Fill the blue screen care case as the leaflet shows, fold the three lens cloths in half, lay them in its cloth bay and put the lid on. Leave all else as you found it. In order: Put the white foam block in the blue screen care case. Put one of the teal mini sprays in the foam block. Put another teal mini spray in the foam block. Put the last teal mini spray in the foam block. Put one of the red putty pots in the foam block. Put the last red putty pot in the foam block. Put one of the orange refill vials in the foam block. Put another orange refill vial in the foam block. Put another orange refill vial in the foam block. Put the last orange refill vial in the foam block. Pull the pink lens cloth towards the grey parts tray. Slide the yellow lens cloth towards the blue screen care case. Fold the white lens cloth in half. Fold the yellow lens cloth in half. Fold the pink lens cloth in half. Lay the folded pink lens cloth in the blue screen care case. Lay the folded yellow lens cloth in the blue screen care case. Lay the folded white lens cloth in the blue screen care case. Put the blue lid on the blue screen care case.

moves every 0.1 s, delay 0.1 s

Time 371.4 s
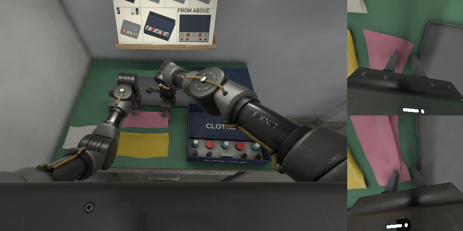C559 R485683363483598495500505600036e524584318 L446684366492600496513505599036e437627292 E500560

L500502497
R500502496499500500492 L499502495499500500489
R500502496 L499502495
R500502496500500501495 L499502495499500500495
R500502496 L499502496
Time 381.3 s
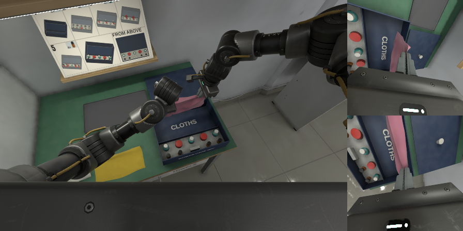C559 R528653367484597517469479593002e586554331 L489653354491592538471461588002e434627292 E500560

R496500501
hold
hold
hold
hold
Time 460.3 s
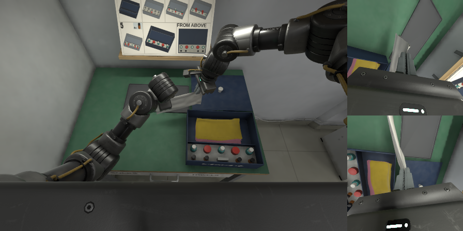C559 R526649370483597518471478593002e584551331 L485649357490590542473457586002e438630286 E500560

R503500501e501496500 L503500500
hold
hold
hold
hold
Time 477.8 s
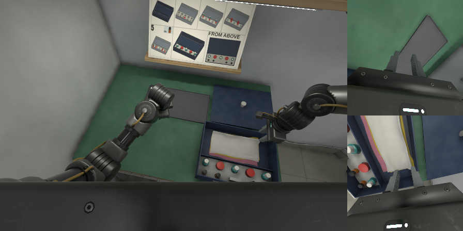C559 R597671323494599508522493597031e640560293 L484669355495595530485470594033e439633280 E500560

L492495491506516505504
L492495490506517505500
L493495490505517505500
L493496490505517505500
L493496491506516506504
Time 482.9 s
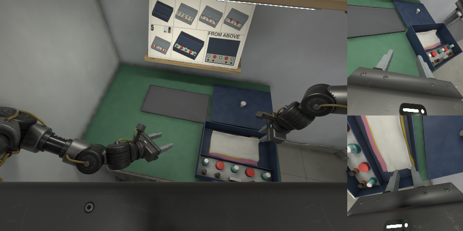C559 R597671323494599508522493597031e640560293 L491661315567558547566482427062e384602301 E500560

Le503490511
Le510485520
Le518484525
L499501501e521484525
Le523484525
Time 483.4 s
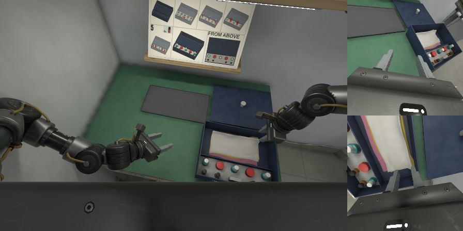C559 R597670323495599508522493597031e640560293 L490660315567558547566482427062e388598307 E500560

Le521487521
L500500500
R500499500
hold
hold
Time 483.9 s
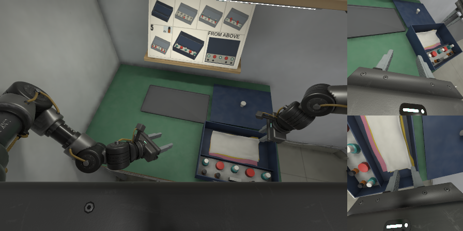C559 R597670323494599508522493597031e640560293 L490661315567558547566482427062e395593314 E500560

hold
R500500500
L501501500
Re501501499 L500504500e502503501
Re502503498 L500508500e502507501
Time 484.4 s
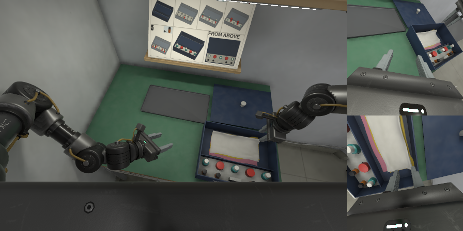C559 R597670323494599508522493597031e640560293 L490661315567558547566482427062e395593314 E500560

R500499500e503505497 L499511500e501512501
Re503506497 L500514500e500515500
Re504507496 L500517499e500518500
Re504508496 L500520500e500520500
Re504510496 L500522499e500523500
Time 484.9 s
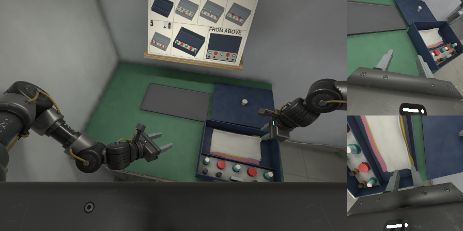C559 R597665323494599508522493597031e642557292 L490661315567558547566482427062e395593315 E500560

Re504510495 L500522500e499523500
Re504511495 L500523500e500524500
Re504511495 L499524500e500524500
Re503511496 L500524500e500524500
Re503511496 L500522500e500522500
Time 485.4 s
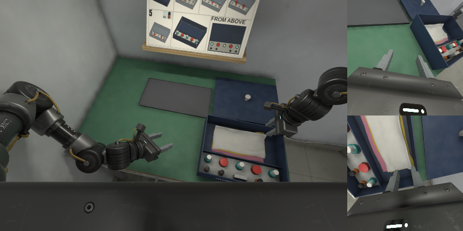C559 R597654323494599508522493597031e644551289 L490661315567558547566482427062e395593315 E500560

Re502510496 L500520500e500520500
Re502509497 L499518500e500518500
R500501500e501508498 L500514500e500515500
Re501506498 L500511500e500511500
L500508500e500508500
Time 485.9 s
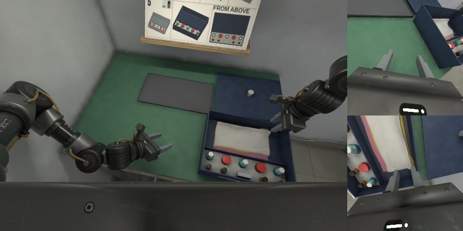C559 R597644323494599509522493597031e645546287 L490661315567558547566482427062e395593315 E500560

hold
hold
hold
hold
R499500506
R499500513499500499503
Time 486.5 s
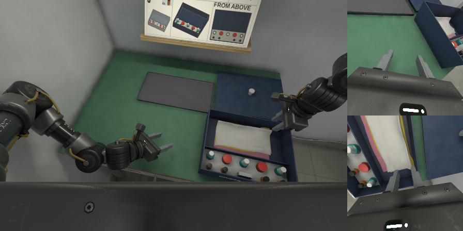C559 R597642323495599508522493597031e645545287 L490661315567558547566482427062e395593315 E500560

R499500523498499499500
R500500530497499498505
R500500538497499498500
R500499544497499497504
R499499547497499497500e469495536
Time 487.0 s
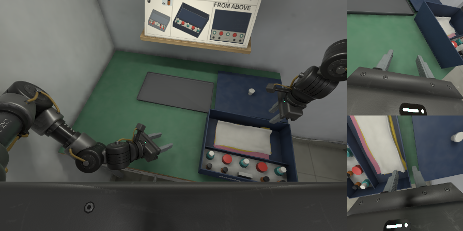C559 R597642334496600505521496598038e639544295 L490661315567558547566482427062e395593315 E500560

R499500548497500497503
R499502547497500498500
R500506544498500499503
R500509541
R501510540501500500503
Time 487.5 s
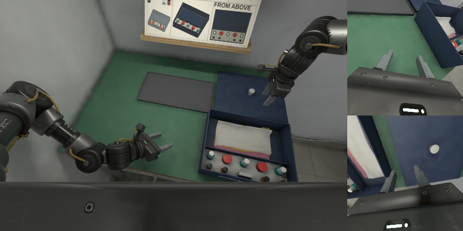C559 R597643356500600499520501598048e625544311 L490661315567558547566482427062e395593315 E500560

R500510539
R500510538
R499512533
R500513528500500499503
R500517521
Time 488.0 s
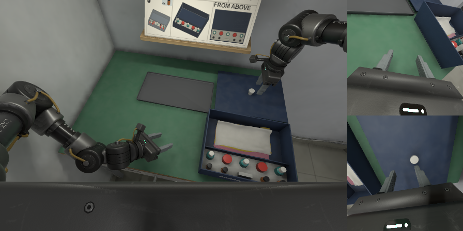C559 R597648374499600500520500598051e611549321 L490661315567558547566482427062e395593315 E500560

R500518517
R499518512
R499513510
R500508505
hold
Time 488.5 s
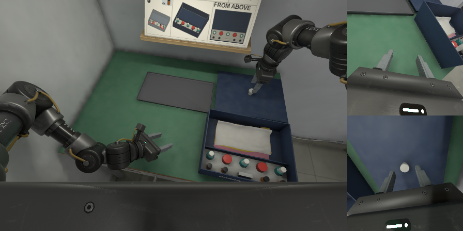C559 R596656382500600499520501598054e599558327 L490661315567558547566482427062e395593315 E500560

hold
hold
R500504499
R500508498500500500497
R501513497
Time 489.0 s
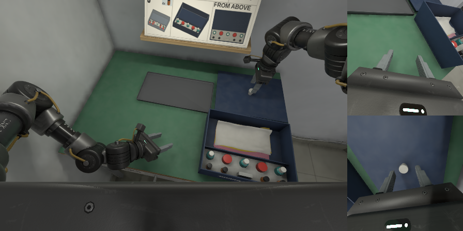C559 R597657382500600500520500598054e598559327 L490661315567558547566482427062e395593315 E500560

R501513498500500500494
R501513498
R500511499
R500511500
R500511500501500500496
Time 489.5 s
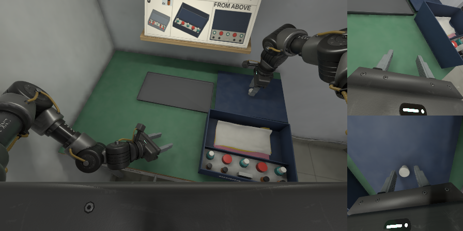C559 R597663381500600499520501598048e597563327 L490661315567558547566482427062e395593315 E500560

R500511500
R500509500
hold
hold
R500500500
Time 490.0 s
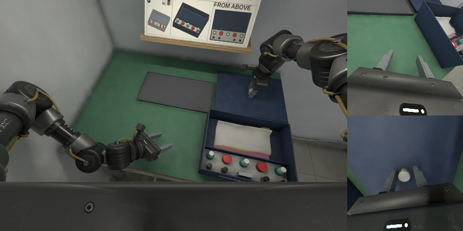C559 R597667381500600500520500598044e595567326 L490661315567558547566482427062e395593315 E500560

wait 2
R500500500500500500460
R500500500500500500460
R499499500500500500460
hold
R500499500500500500470
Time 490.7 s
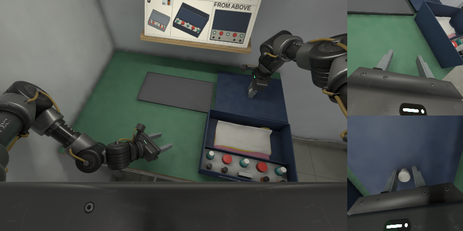C559 R597667381500600500520500598031e595567326 L490661315567558547566482427062e395593315 E500560

hold
hold
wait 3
R500494500
R500489500
R500484500
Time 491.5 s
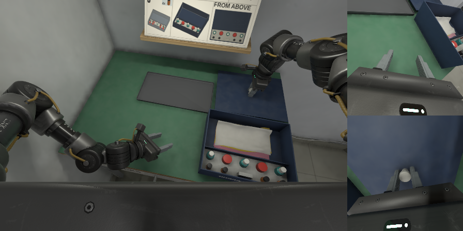C559 R597666381500600500520500598027e595567326 L490661315567558547566482427062e395593314 E500560

R500484499
R500483499
R500483500
R500480499
R500477499
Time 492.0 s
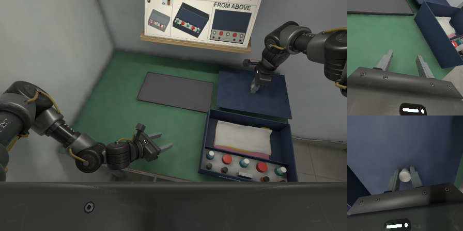C559 R597659381500600500520500598027e599561326 L490661315567558547566482427062e395593315 E500560

R500475499
R500474499
R500473499
R500473499
R499477499
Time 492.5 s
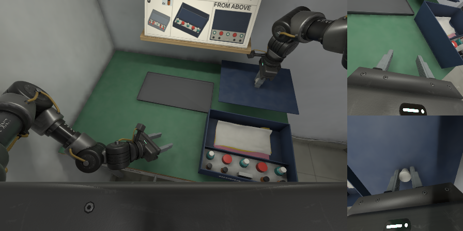C559 R597647381500600500520500598027e603553325 L490661315567558547566482427062e395593315 E500560

R500483499
R500490500
hold
hold
hold
R498499494e505495497
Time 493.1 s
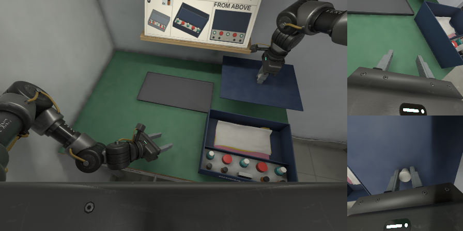C559 R597642381500600500520500598027e605548324 L490661315567558547566482427062e395593314 E500560

R496499487e512493494
R494499481
R492499478
R492500476
R492499475
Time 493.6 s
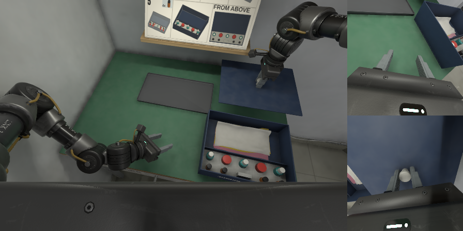C559 R595643375500600500520500598027e610548322 L490662315567558547566482427062e396594314 E500560

R491499473
R490499470
R489500467
R488500465e516497487
R487501464499501501500e513497489
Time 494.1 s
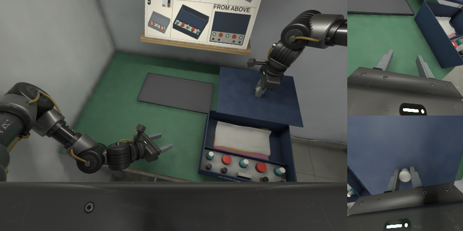C559 R590643362500600501520499598027e619547315 L490662315567558547566482427062e396594314 E500560

R487501463
R488499464
R488500464
R488500464
R487501464500501500500
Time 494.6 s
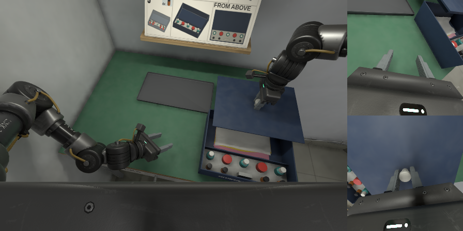C559 R585642345500600500521500598027e626545310 L490661315567558547566482427062e395593315 E500560

R488501464
R487501464
R488500464499500500500
R488500464e500500499
R489500466499501500500e498501501
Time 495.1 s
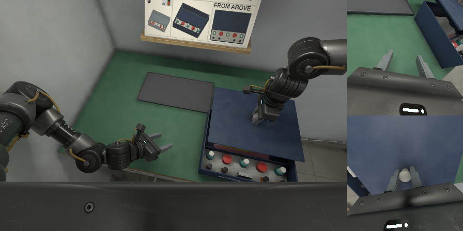C559 R579643328500600500522500598027e629547307 L490661315567558547566482427062e395593314 E500560

R489501469e497502503
R490501473e497504503
R493501479e498503503
R495503483e498505502
R496504485e498503503
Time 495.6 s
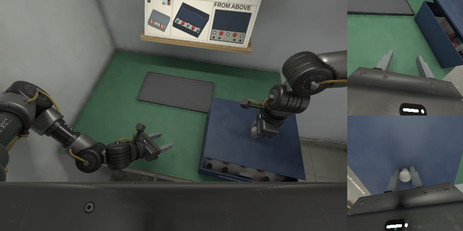C559 R574643314500600500523500597027e628548308 L490660315567558547566482427062e395593315 E500560

R495504486
R495504487
R495504487
R496503489
R498502492
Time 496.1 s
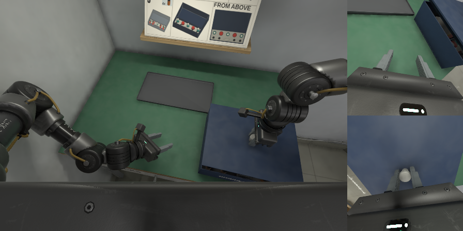C559 R572646308500600500523500597027e626550310 L490661315567558547566482427062e395593315 E500560

hold
hold
hold
R500501500
R500503500
R500504500
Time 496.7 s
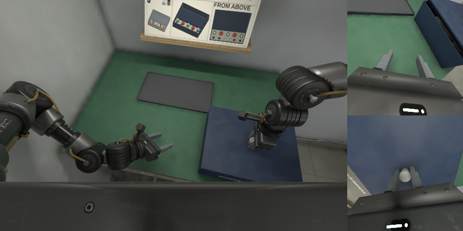C559 R571646306500600500523500597027e626551310 L490661315567558547566482427062e395593315 E500560

R499503500
R499503501
R499503501
R500503500
R500502500
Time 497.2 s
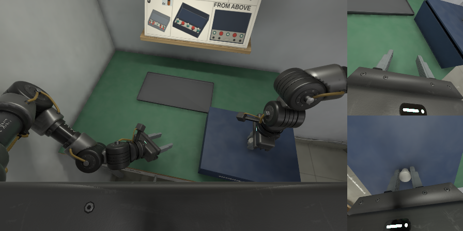C559 R571648306500600499523500597027e625553310 L490661315567558547566482427062e395593315 E500560

R500503499
R500503500
R500503499
R500502500
hold
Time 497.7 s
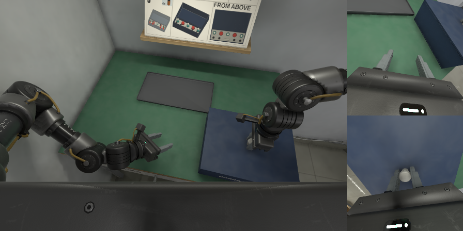C559 R571650306500600500523500597027e625554310 L490661315567558547566482427062e395593315 E500560

hold
R500502500
R500503500
R500504500
R500505500
R500505500
R500506500
R500507500
R500508500
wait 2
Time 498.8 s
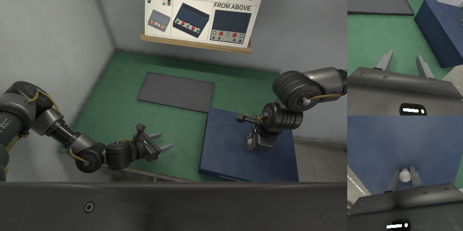C559 R571650307500600500523500597027e626555311 L490661315567558547566482427062e396593315 E500560

R500506500
R500505500
R500503500
R500502500
R500501500
R500499500
R500498500
R500497500
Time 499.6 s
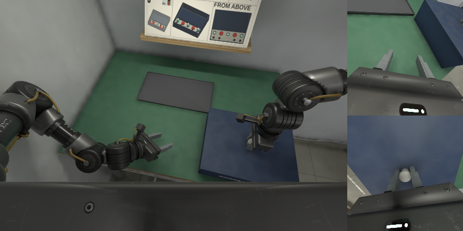C559 R571650306500600500523500597027e626554310 L490661315567558547566482427062e395593315 E500560

R500497500
hold
hold
hold
R500501500
R500502500
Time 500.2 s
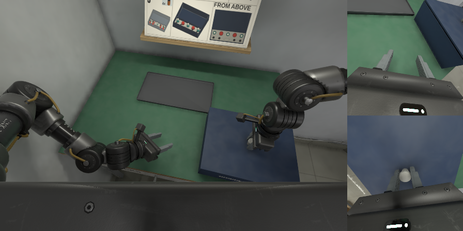C559 R571649306500600500523500597027e626554310 L490661315567558547566482427062e395593315 E500560

R500503500
R500503500
R500503500
R500504500
R500506500
